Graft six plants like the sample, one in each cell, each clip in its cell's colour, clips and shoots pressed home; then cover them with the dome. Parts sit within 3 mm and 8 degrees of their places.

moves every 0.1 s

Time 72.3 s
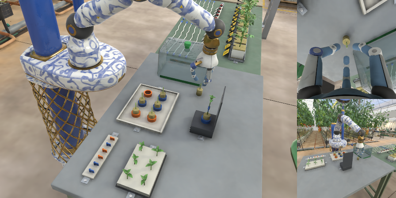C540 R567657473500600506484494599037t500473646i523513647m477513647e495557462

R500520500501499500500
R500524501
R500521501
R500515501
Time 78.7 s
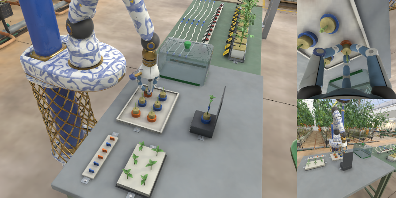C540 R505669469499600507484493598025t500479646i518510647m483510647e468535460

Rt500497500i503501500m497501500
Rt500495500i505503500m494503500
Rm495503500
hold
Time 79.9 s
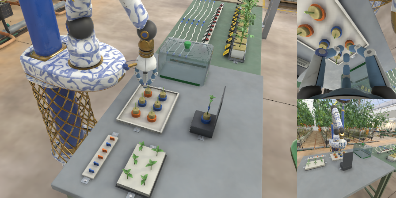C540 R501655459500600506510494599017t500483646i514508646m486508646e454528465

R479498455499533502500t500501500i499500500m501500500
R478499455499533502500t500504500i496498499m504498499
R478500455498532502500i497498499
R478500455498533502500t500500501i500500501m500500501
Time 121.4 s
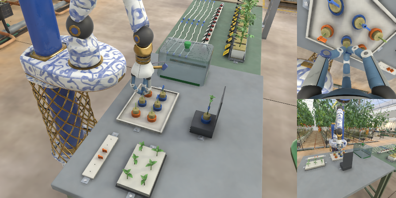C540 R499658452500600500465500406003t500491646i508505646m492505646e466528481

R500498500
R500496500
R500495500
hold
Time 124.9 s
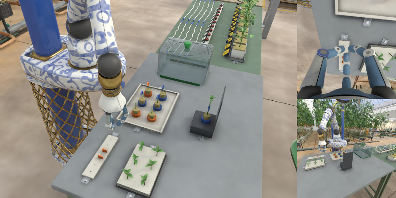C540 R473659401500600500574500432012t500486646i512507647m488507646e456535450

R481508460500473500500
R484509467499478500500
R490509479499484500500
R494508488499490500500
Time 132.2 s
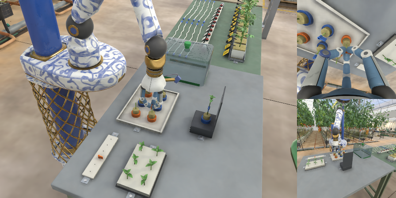C540 R510657429500600500465500406003t500491646i507505646m491505646e476535473

hold
R500501500
R500503500
R500503500
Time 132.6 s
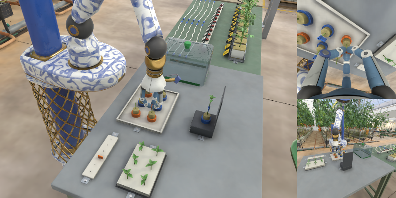C540 R510657429500600500465500406003t500491646i507505646m491505646e476536473

R500503500t500502499i496498498m504497498
Rt500501499i499499499m501499499
Rt500499500i501500500m499500500
Rt500499500i501501500m499501500
Rt500498500i501501500m499501500
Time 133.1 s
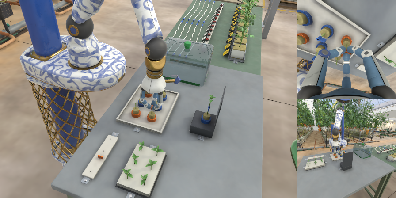C540 R510658429500600500465500406006t500489646i509505646m490506646e477536473

Rt500497500i502502500m498502500
hold
Ri503502500
R500498500t500499500
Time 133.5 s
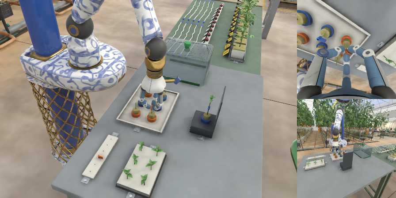C540 R510658429500600500465500406011t500487646i511507646m488507646e477536473

R500493500t500499500i502501500m499500500
R498487498500499500500i500499500m500499500
R491485491500491500500t500500501i500499500
R483487482500482500500
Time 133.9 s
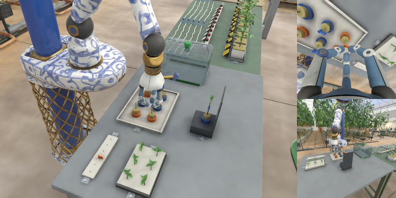C540 R507653426500600500474500403012t500486646i512507646m488507646e474534473

R475495473501475500500
R470503467501471500500
R468507465500470500500
R468508465500469500500e492505475
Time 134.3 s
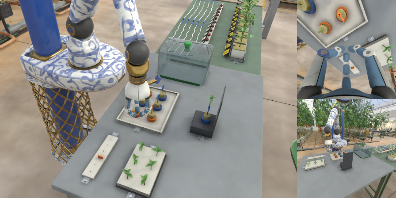C540 R494654412500600500518500402012t500486647i512507646m488507646e467533464

R468508465500469500500
R468508464500469500500
R467508464500469500500
R467508465500469500500
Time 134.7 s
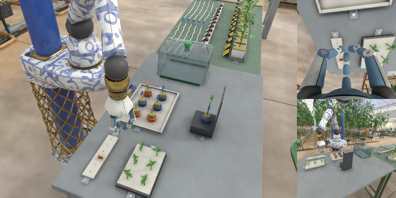C540 R481657398501600500556500417012t500486647i512507646m488507646e462537451

R468508465499469500500
R469508466499470500500
R473508470500474500500
R478508476500478500500
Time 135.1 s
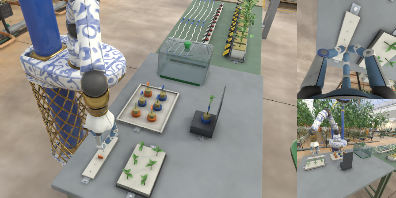C540 R466661382500600501588500453012t500486647i512507646m488507646e454542439

R485508484499484500500
R491508491499490500500
R497505497500495500500
hold
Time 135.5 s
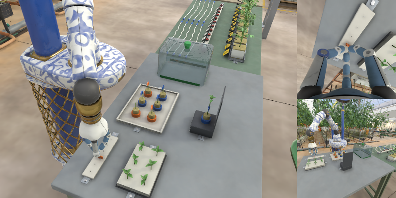C540 R463664378501600500594500465012t500486647i512507646m488507646e450545435

hold
hold
hold
R500506500
R500513500
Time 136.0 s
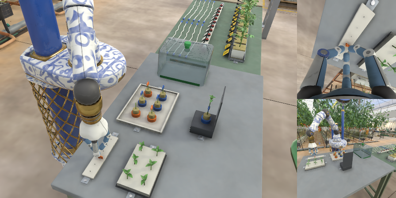C540 R463665379501600500594500465012t500486647i512507646m488507646e451545434

R500517500
R500516500
R500512500
R500508500t500503500i498499500m502499500
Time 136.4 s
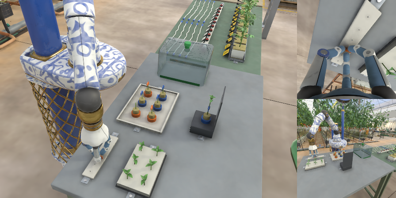C540 R463672378501600500594500465012t500486647i512507646m488507646e451549431

Rt500505500i496498500m504498500
R500501500t500505500
Rt500505500i496498500m504498500
Rt500501500i499500500m501500500
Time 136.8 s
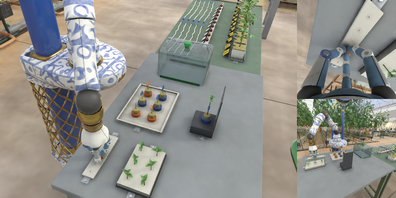C540 R463673379501600500594500465004t500491647i509505647m491505647e452549431

Rt500504497i495498497m505498497
R500499500t500505497i493496496m506496496
R500494501500501501500t500505497i494496496
R501489503500504501500m506497497
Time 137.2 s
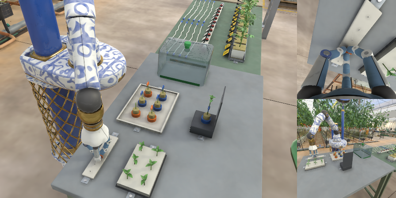C540 R463672379500600500593500464003t500491646i509505646m491505646e452549431

R506485512500511500500
R511483521500519500500i495497497
R516483530500525500500
R519485536500528500500
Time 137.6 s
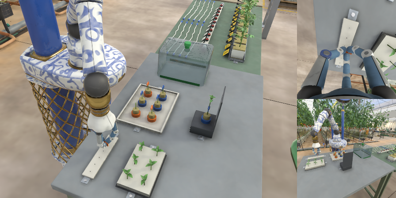C540 R469664389500600500578500437003t500492646i509505646m491505646e456542440

R520485539500530500500
R520485540500531500500
R520486540500530500500
R520486539501530500500
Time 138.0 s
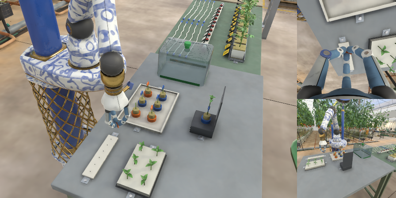C540 R477658405500600499546499411003t500492646i509505646m491505646e461534455

R521486539501531500500
R521486539500531500500
R520486539500530500500
R519486538501529500500
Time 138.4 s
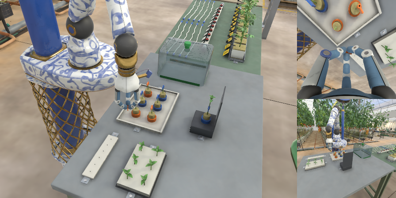C540 R487652424500600499496499400003t500492646i509505646m491505646e462529470

R518489534501527500500
R515494529500523500500
R510500519500515500500
R505505509500509500500i494498497m506496497
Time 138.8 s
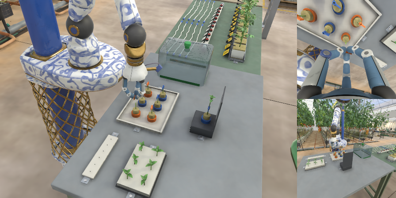C540 R493650435500600499467499405003t500492646i509505646m491505646e461526478

R502506503
R500504501501501500500
hold
R500501500
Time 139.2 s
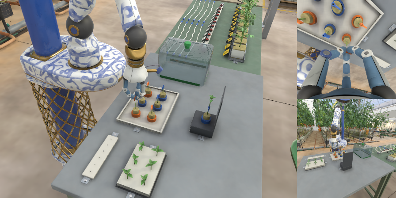C540 R493651436500600500465500406003t500492646i508505646m491505646e462527478

hold
hold
hold
R500505500
R501509500
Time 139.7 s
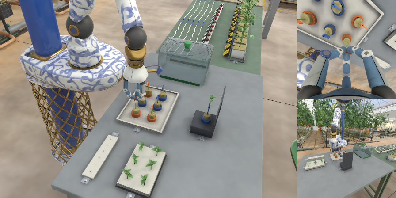C540 R493653436500600500465500406003t500492646i508505646m491505646e463528478

R501509500
R500506500
R499503500
R499502499
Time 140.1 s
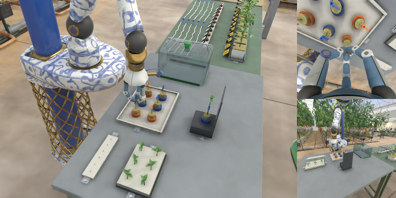C540 R493655436500600500465500406003t500492646i508505646m491505646e465529476

R499502499
R499502500
R499502500
R500502500
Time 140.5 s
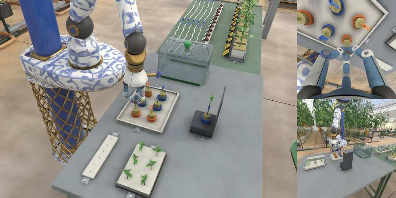C540 R493656435500600500465500406003t500492646i508505646m491505646e466529476

R500502500
Rt500504498i495497497m507497496
hold
R500500500
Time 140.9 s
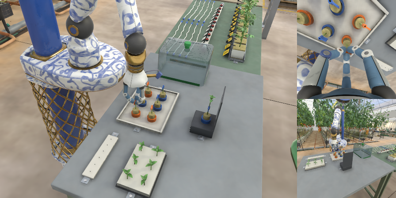C540 R493657435500600500465500406003t500492646i509505646m492505646e466529476

hold
hold
R500496500
R500491500
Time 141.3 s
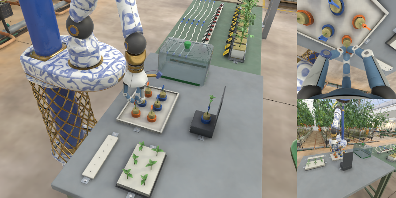C540 R493656435500600500465500406003t500492646i509505646m492505646e466529476

R500490500
R501492500
R500494500
R500496500
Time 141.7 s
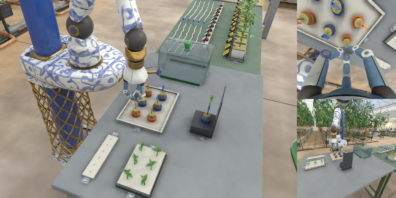C540 R493653436500600500465500406003t500492646i509505646m492505646e463528477

R500497500
hold
hold
hold
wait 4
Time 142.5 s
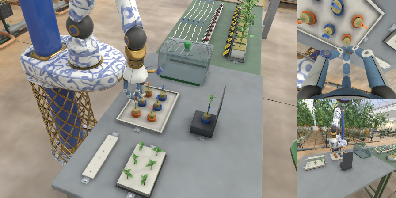C540 R493652436500600500465500406003t500492646i509505646m492505646e463527478

R499504501
R499508501
R500508500
R500505499
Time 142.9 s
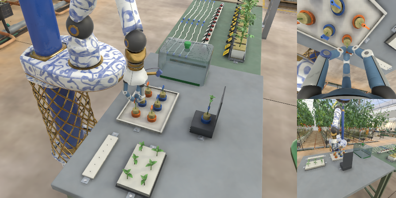C540 R493655436500600500465500406003t500492646i509505646m492505646e465528477

R500503500
R500503500
R499502500
R499502500
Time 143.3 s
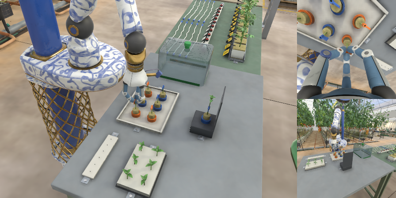C540 R493656436500600500465500406003t500492646i509505646m492505646e466529476

hold
R499502500
hold
R500502500
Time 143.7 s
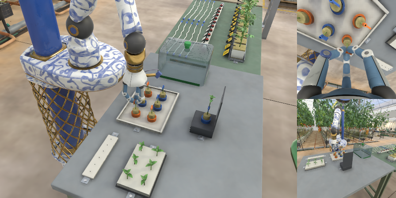C540 R492657436500600500465500406003t500492646i509505646m492505646e466529476

hold
hold
R500497500
R500493500
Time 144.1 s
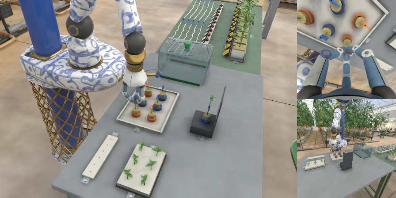C540 R492656436500600500465500406003t500492646i509505646m492505646e465529476

R500492500
R501492500
R500493499
R500495499
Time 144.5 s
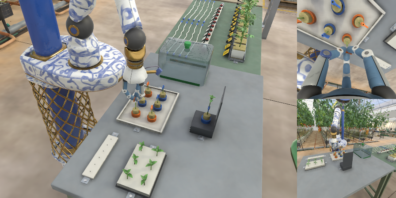C540 R492653436500600500465500406003t500492646i509505646m492505646e463527477

hold
R500499500
hold
hold
R501504501
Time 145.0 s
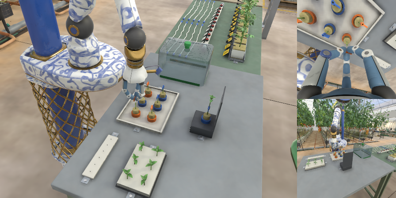C540 R493652436500600500465500406003t500492646i509505646m492505646e463527478

R502508501
R501507500
R500505499
R499504500
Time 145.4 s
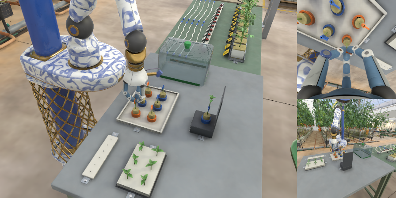C540 R493655436500600500465500406003t500492646i509505646m492505646e465529477

R499503500
R499502500
hold
R499502500
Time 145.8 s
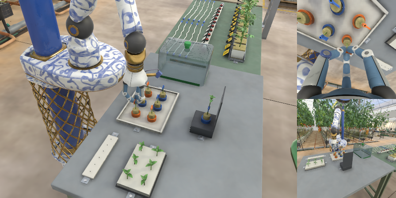C540 R493656436500600500465500406003t500492646i509505646m492505646e466529476

hold
R500501500
R500501500
hold
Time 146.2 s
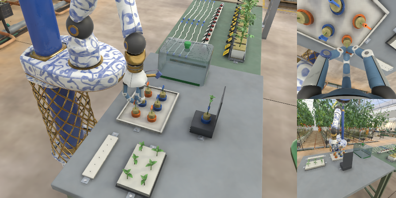C540 R492657436500600500465500406003t500492646i509505646m492505646e466529476

hold
hold
R500502500
R500504500
R500504500
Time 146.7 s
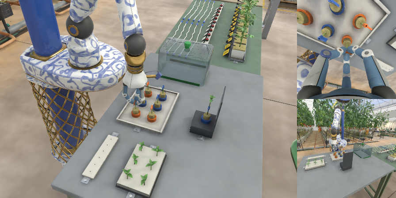C540 R492658436500600500465500406003t500492646i509505646m492505646e467530475

R500503500
hold
Ri494497497m505497497
R500500500
R500498500
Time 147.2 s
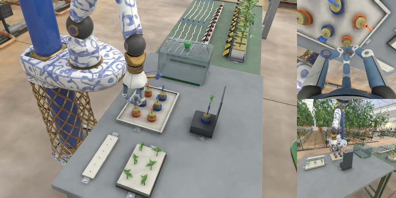C540 R493658436500600500465500406003t500492646i509505646m492505646e467530475

R500496500
R500495500
hold
hold
hold
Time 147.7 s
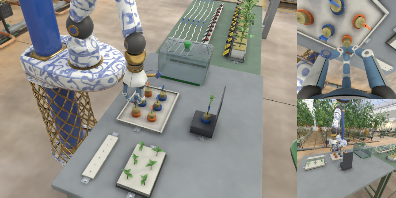C540 R493657436500600500465500406003t500492646i509505646m492505646e466529476

R500502500
R500503500
R500503500
R500502500t501502499i495498498m504498498
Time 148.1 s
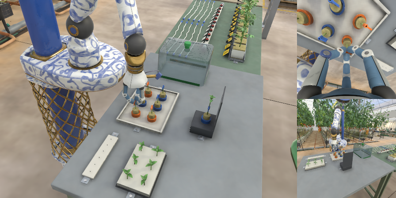C540 R493658436500600500465500406003t500492646i509505646m492505646e467530475

Rt500501499i498499499m501499499
Rt500499500i501500500m499500500
Rt500499500i501501500m499501500
Rt500498500i502501500m499501500
Rt500497500i502501500m498501500
Ri503501500m498501500
Rt500497500i502501500
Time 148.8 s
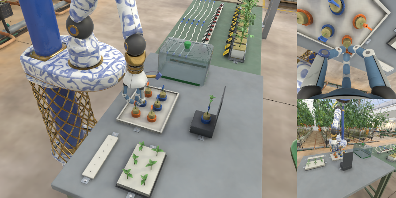C540 R493658436500600500465500406009t500488646i511506646m489506646e467530475

R500499500t500497500
R500492500
R500485497500498500500t500496500i502502500m497502500
R502484487500487500500t500492500i507505500m492505500
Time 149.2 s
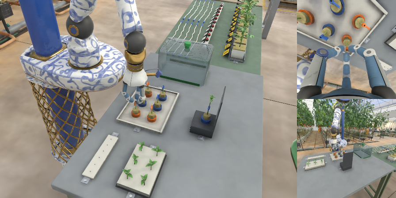C540 R493656436500600500466500406013t500485646i513507646m488507646e465528476

R504487475500475500500t500489501i510506501m490506501
R505494467500469500500t500492500
R506500464500468500500
R506503463500468500500i502501500
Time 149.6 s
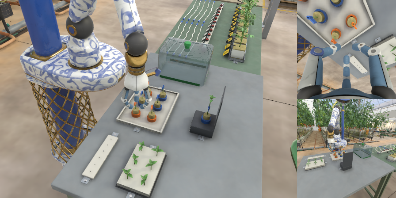C540 R495652422500600500509500400034t500475647i522513647m479512647e465530469

R506504463500467500500
R506504463500467500500
R506504463500468500500
R506503463500468500500
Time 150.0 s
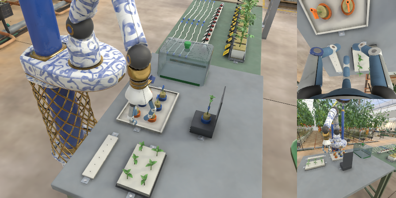C540 R497653405500600500556500417035t500474646i523513647m478513647e468536457

R506503463500467500500
R505505464500468499500
R505507467500471499500
R504508477499477500500
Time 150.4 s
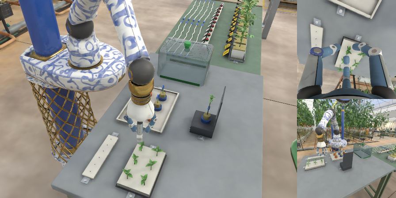C540 R499655389500600501588500452035t500474646i523513647m478513647e468544445

R502508487499485500500
R501504494499493499500
hold
R500500501500500500500
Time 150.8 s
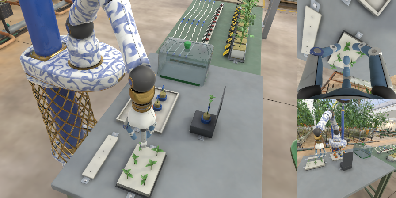C540 R500657386500600500594500465035t500474646i523513647m478513647e467546442

hold
hold
R499503499
R499507499
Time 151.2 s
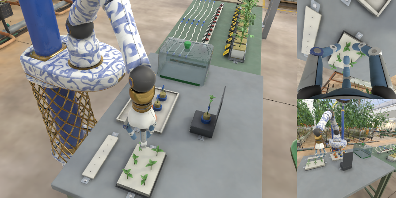C540 R500658386500600500594500465035t500474646i523513647m478513647e468547442

R499511499
R500512500
R500511500
R500510500t500502500i497498500m503498500
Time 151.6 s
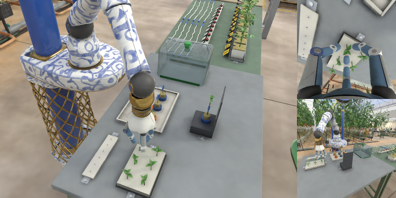C540 R500663385500600500594500465035t500474646i523513647m478513647e469549440

R500507500t500508500i492496500m508496500
R500505500t500511500i489494500m511494500
R500504500t500512500i489494500m510494500
R499503500t500499499i498498498m502498498
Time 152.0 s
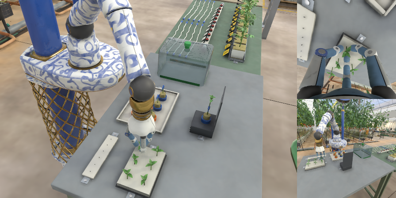C540 R500666385500600500594500465017t500485646i514509648m486509648e469550439

R499502500t500498498i498498496m503498496
R499503500
R499503500t500506499i493495498m507495497
R499502501
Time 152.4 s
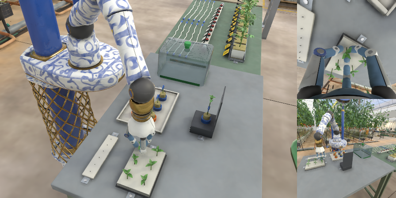C540 R500667385500600500594500465014t500484645i512508644m488508645e470551438

R500502500i495496499
R500503500
R499503500
R499502500
